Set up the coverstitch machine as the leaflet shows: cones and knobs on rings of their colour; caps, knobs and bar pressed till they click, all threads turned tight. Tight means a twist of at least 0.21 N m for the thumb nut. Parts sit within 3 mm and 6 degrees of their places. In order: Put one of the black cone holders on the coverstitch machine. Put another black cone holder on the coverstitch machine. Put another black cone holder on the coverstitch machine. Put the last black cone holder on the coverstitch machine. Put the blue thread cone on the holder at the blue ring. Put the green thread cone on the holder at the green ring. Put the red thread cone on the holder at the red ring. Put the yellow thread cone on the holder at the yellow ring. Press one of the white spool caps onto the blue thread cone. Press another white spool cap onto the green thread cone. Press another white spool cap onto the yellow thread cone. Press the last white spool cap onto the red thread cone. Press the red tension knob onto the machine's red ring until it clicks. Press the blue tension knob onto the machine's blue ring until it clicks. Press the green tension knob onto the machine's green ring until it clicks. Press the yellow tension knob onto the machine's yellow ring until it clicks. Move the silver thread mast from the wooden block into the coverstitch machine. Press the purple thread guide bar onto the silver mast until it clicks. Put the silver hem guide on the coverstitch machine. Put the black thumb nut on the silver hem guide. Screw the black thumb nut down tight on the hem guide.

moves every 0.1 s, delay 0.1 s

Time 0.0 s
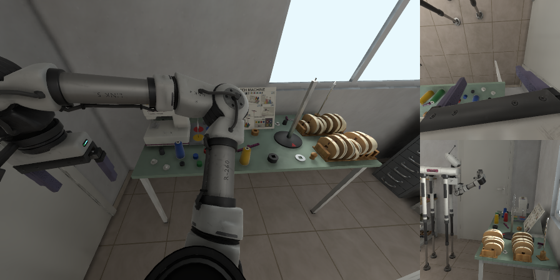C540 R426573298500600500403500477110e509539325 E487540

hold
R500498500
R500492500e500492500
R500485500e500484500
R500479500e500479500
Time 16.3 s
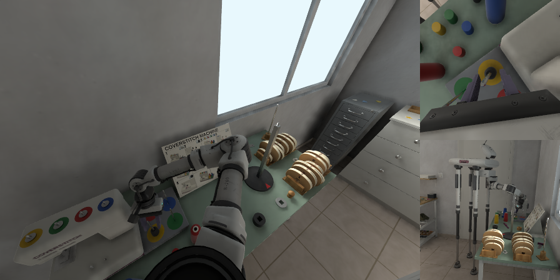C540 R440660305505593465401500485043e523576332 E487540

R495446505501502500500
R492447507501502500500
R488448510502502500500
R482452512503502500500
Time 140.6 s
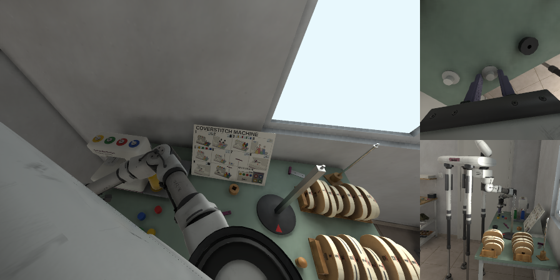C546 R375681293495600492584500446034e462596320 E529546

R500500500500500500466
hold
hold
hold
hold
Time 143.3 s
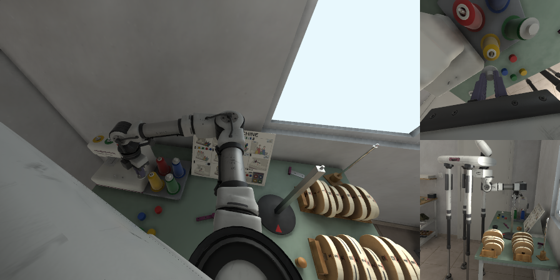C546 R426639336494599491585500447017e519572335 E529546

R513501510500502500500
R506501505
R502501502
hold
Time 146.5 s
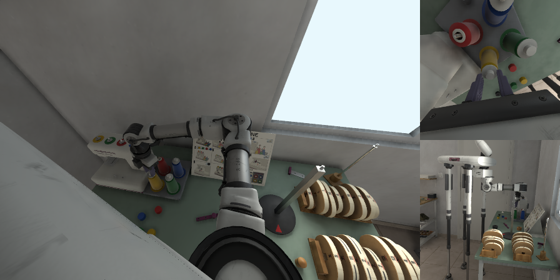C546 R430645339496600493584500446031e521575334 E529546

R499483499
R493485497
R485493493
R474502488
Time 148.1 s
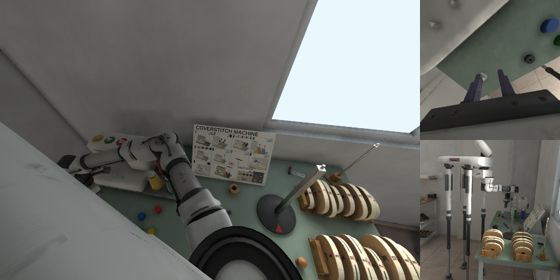C546 R370663312495600492584499446035e461588321 E529546

R466526486500501501500
R476520491
R486514495
R494507499
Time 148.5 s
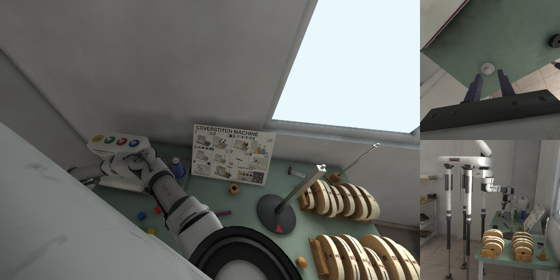C546 R359672308495600492584500445035e450593312 E529546

R497503500
hold
hold
hold
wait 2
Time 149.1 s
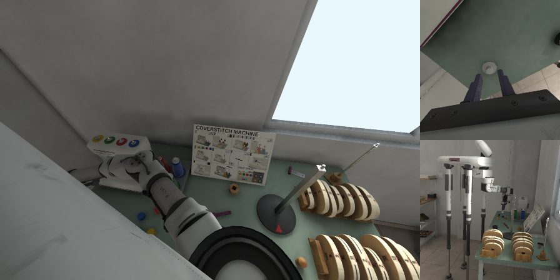C546 R359673308494599492584500445035e450594311 E529546

R499509499500499500500
R498518498
R498519498
R500514500
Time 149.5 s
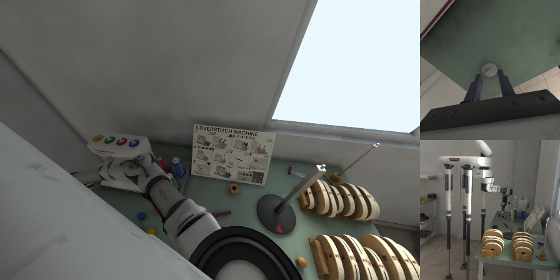C546 R358679307495599492584500446035e448597309 E529546

R501507500
R500502500
hold
R500500500500500500466
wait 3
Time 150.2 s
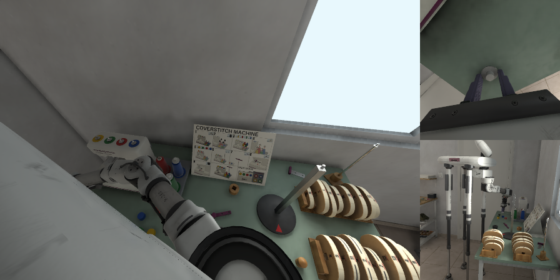C546 R358681307494599492584500446035e448598309 E529546

hold
hold
hold
hold
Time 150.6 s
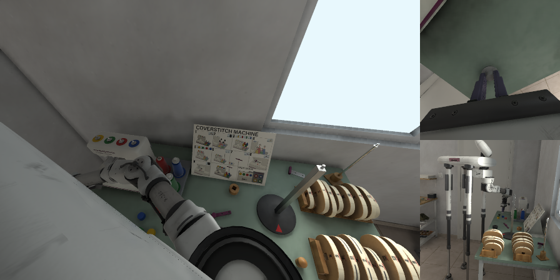C546 R358681307494599492584500446017e448598309 E529546

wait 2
R500489500
R500478500
R502476502500501500500
R507480503500502499500
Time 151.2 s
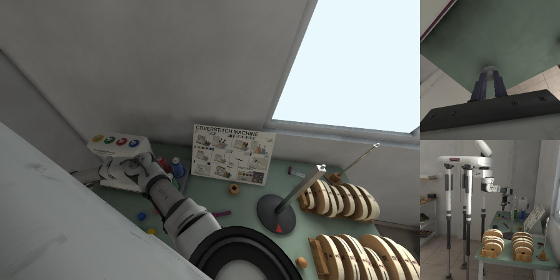C546 R358674307494600492584500445017e449594311 E529546

R517479508500504500500
R528476512500505500500
R536473516499506500500
R540472517499505499500
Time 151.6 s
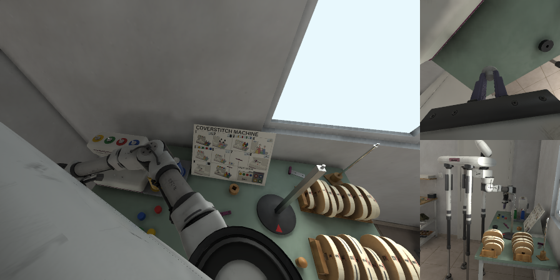C546 R369663312493600493580501439017e461587321 E529546

R542472519499505499500
R543472519500505500500
R544473519500504500500
R544473519499503499500
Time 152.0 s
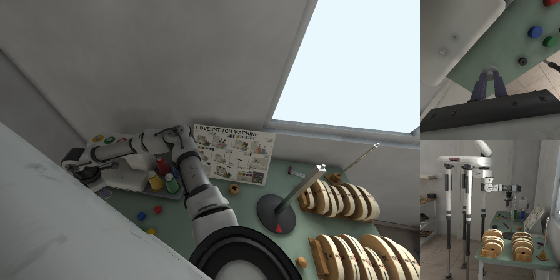C546 R388651320493600493575501434017e481579331 E529546

R543474520499505499500
R543475521500507500500
R543477523500509500500
R542479526499510499500e544492503
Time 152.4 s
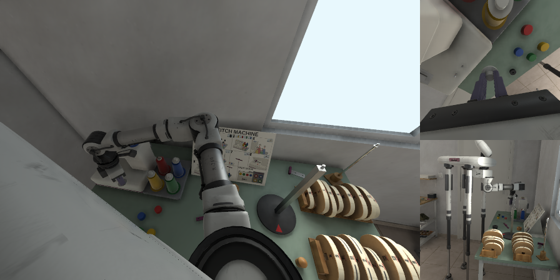C546 R407640329492599494568501427017e501572335 E529546

R540483530499510499500e541494501
R538488535500510499500
R534494540500510500500
R531499543500509500500
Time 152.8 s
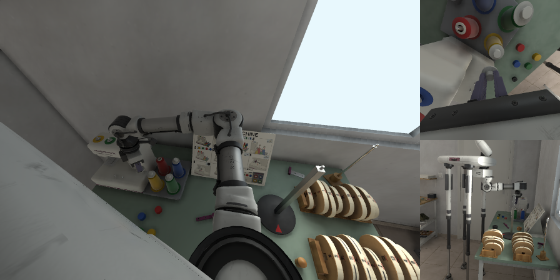C546 R424636344491599494556500417017e517571335 E529546

R526503543500508500500
R521506540501507500500
R514507529501505499500
R508506517500504499500
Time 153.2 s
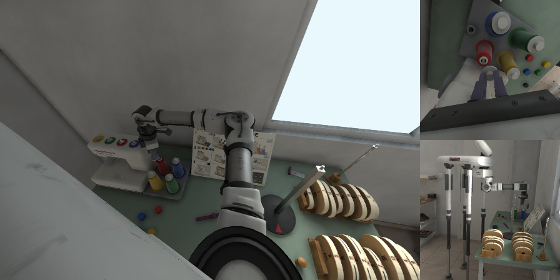C546 R433638360491599495547500412017e523572334 E529546

R503504508500502500500
R501502503
hold
hold
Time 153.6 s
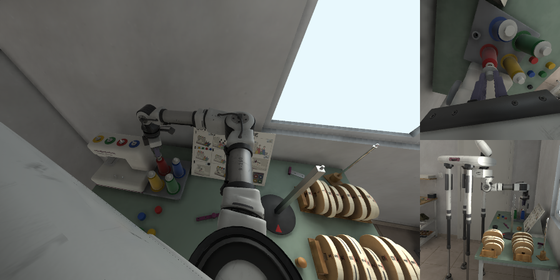C546 R434639363491599495546500411017e523573334 E529546

R500500500
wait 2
R500506500501500500500
R501512500
R501512500
R501509500
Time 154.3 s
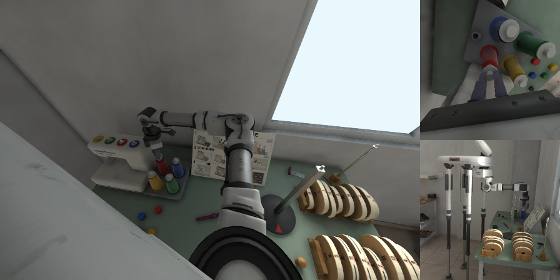C546 R434643363491600496546501411017e524574334 E529546

R500509500
R500511500
R500512500
R499511499
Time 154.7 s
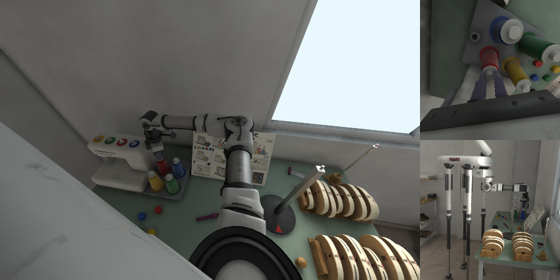C546 R434646363491600496546501411017e523576334 E529546

R499511500
R500510500
R500504500
R500498500
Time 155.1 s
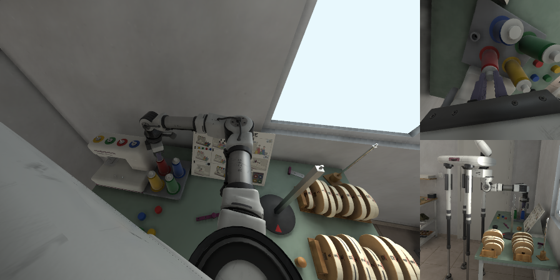C546 R434646363491600496546501411017e523576334 E529546

R500497500
hold
hold
R500496500500500500514
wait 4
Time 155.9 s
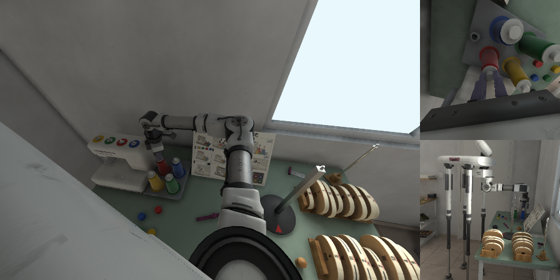C546 R435646362491600496546501411017e524576334 E529546

hold
hold
hold
R500502500
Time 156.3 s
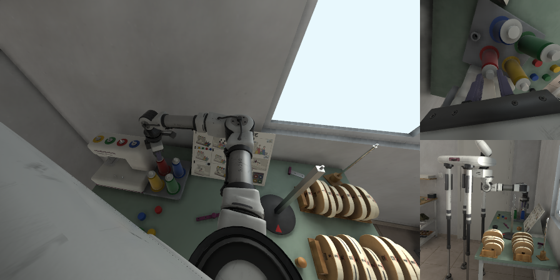C546 R435645363491600496546501411031e524576334 E529546

hold
hold
R500491500
R501482499
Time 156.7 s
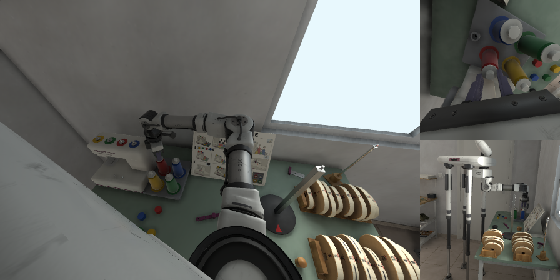C546 R434644363491600496546501411031e524575334 E529546

R502483494500498499500
R504488486500495499500
R508494474501491499500
R511498462501487499500e516496496
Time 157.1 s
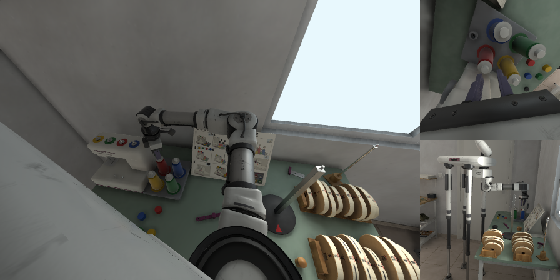C546 R436638356493600496552501415031e527571333 E529546

R512502454501486498500e516499496
R512506450501485498517
R509512451502484498500
R505519453502484497500
